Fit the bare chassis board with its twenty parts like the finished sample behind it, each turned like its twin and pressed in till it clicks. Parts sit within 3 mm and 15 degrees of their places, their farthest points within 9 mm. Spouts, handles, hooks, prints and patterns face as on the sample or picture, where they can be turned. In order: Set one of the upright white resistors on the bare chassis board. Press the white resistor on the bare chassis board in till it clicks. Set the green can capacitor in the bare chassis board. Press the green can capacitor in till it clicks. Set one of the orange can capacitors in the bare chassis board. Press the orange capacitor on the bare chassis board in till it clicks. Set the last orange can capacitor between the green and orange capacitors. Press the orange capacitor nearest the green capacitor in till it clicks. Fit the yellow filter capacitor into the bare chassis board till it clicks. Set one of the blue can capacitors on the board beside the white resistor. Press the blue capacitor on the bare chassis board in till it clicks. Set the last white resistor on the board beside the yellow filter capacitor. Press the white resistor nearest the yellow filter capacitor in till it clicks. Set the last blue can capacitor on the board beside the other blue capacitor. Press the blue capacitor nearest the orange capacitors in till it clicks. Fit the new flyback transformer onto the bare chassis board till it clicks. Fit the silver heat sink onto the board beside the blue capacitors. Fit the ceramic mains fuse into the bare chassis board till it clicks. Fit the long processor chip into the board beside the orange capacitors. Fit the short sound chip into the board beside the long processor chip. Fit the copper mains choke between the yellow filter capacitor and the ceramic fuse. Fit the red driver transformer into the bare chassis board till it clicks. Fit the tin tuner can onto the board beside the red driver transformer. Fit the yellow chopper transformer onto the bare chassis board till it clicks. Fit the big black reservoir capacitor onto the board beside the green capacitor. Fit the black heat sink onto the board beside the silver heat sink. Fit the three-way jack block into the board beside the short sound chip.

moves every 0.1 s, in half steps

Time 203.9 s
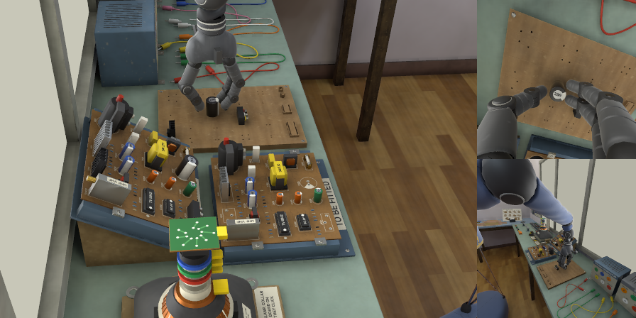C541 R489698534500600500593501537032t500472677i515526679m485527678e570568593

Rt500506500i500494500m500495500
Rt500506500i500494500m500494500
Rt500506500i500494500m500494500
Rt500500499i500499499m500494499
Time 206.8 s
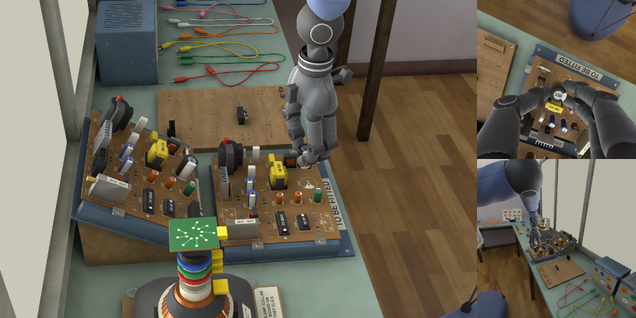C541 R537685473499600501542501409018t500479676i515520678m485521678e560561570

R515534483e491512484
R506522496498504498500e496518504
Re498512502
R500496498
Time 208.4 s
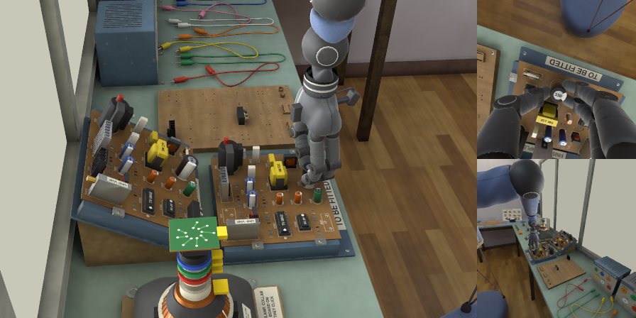C541 R539693471500600500536500407018t500479676i515520678m485521678e558564568

Rt500513495i500489497m500490497
Rt500521491i500483494m500484494
R502498500t500528487i500477491m500479492
R502504500t500528486m500479491
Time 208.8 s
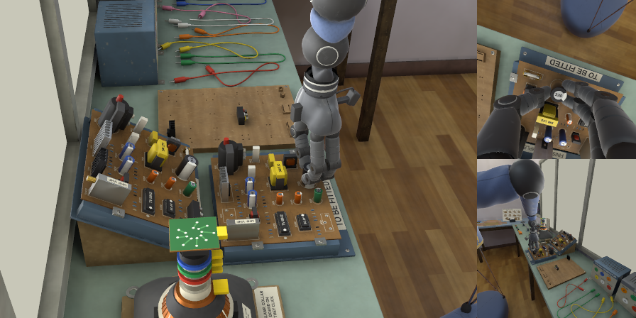C541 R539693471500600500536500407016t500481676i515519678m485520678e558564568

R502510500i500477490m500478491
R500512498t500527487
R500516498
R502520500
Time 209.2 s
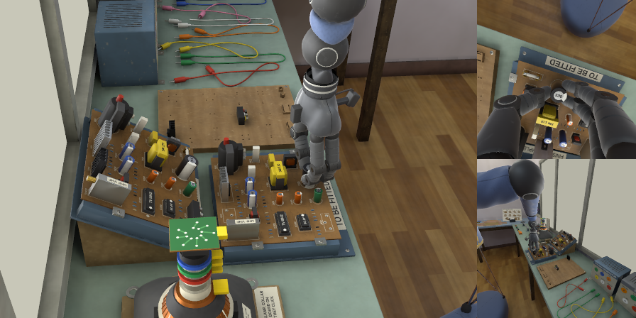C541 R539694471500600500537500407016t500481676i515519678m485520677e558565568

R502524500
R502526500
R502526500
hold
R502526498
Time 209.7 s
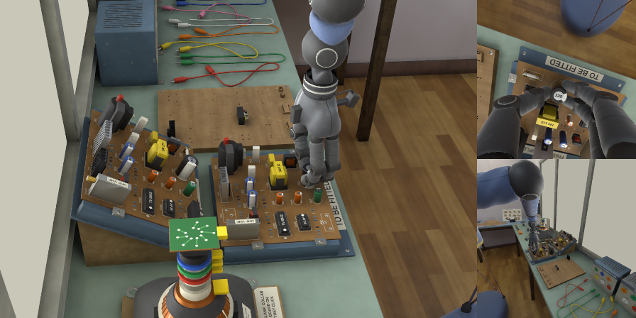C541 R539694471500600499536500407015t500481675i515519677m485519677e558566569

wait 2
R502512500t500514495i500488497m500489497
R502500500t500500501i500499500m500499500e502494498
R502498500t500499500i500501500m500501500e502494498
Rt500498499i500502499m500502499
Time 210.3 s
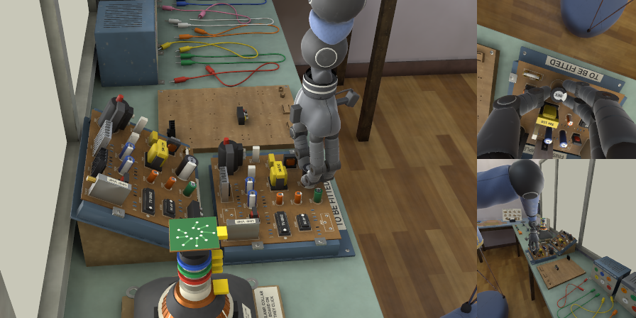C541 R539694471500600500537500407019t500479676i515521678m485521677e558564568

R502498498t500497499i500503499m500503499
R502494498t500497500i500503500m500503500
R502476498
R500454500500502500500
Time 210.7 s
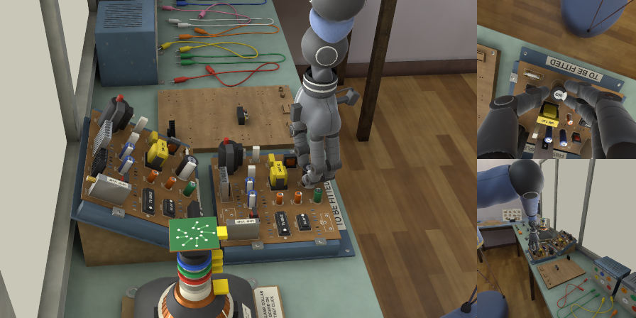C541 R539693471500600500536500407025t500476676i515524677m485524677e558563568

R488430507500514500500
R469420516500528500500t500498500i500501500
R436444532502548500500i500502501m500501501e517476523
R407476547502566500500t500497501m500502501e513478511
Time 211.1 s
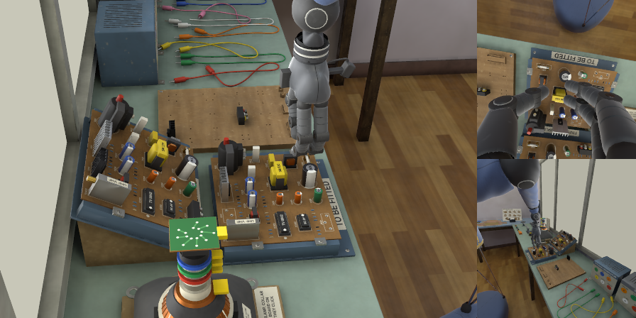C541 R531677475500600500515500401027t500474676i515525677m485525677e563556573

R393494556500574500500e510482507
R389498559500576502500i500501500e503504510
R391500560502576502500e494526508
R393502560502574502500e490534505
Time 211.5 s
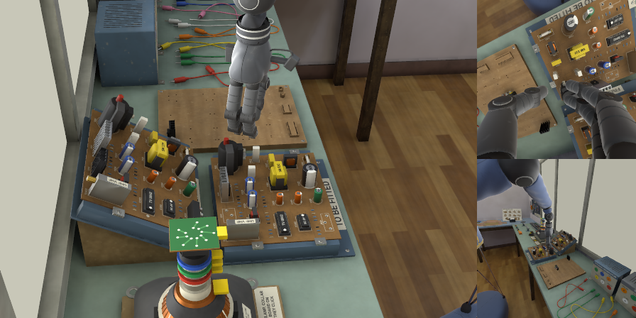C541 R506677489501600500459500409031t500473677i515526678m485526678e563556574

R393502558502574502500e486532493
R393502558502574502500e487506477
R391504556502574502500e482508467
R395506554502574504500e478530473
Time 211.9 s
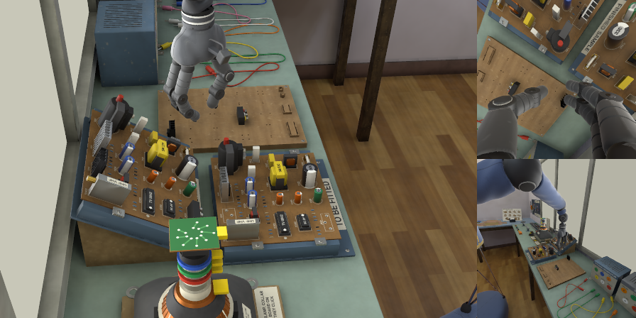C541 R482678502502600500416501446031t500473677i515526678m485526678e560559570

R418536545502568504500e475558481
R444560533502558502500e475568483
R471562516502536502500
R492546500502516504500
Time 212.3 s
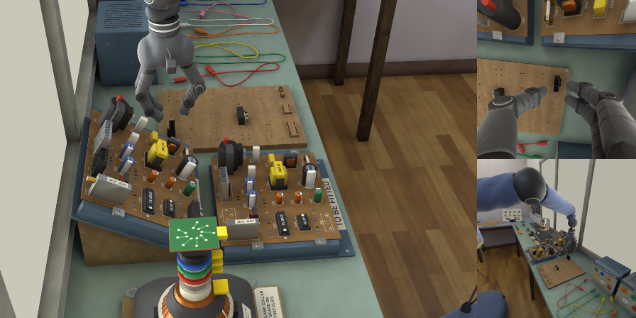C541 R468688510502600500401502486031t500473677i515526678m485526678e556570567

R504524494500506504500
R504506496
hold
hold
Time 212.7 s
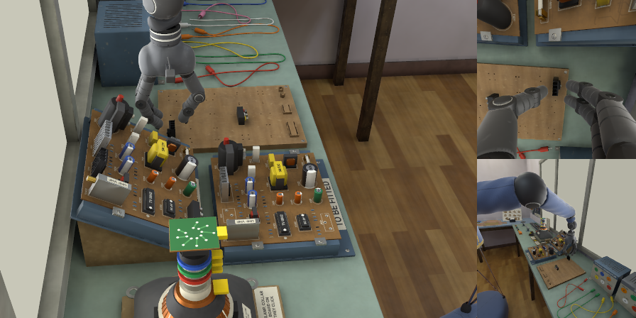C541 R468692510500600500401500488031t500473677i515526678m485526678e555573568

hold
R504506498t500504500i500496500m500496500
R506514500t500505500i500495500
R506520500t500501500i500499500m500499500
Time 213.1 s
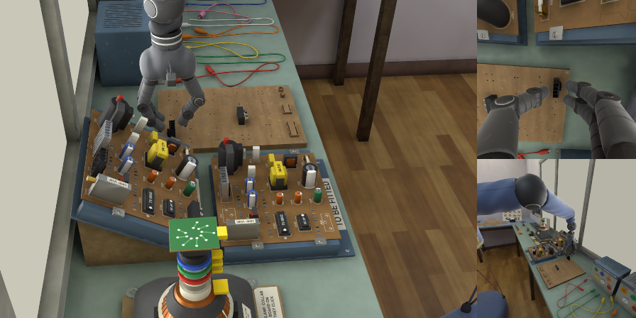C541 R469694510500600500401500488024t500476677i515523678m485523678e555574568

R504520498t500507498i500495499m500495499
R502516498t500501500i500498500m500498500
R500508498t500506498i500495499m500496499
R502502498t500498501i500500501m500500501
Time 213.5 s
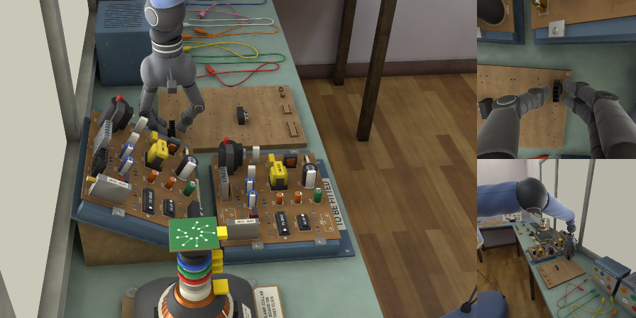C541 R469698510500600500401500488017t500480675i515519677m485520677e555577568

Rt500498501
hold
Ri500501500
Rt500504500i500495500m500495500
Rt500505500i500494500m500494500
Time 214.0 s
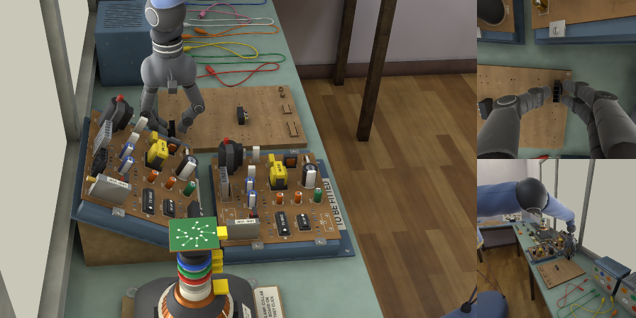C541 R469698510500600500401500488016t500480677i515519679m485519679e555577568

Rt500505500i500494500m500494500
Rt500505500i500494500m500494500
Rt500501500i500494500m500494500
Rt500503498i500497498m500497498
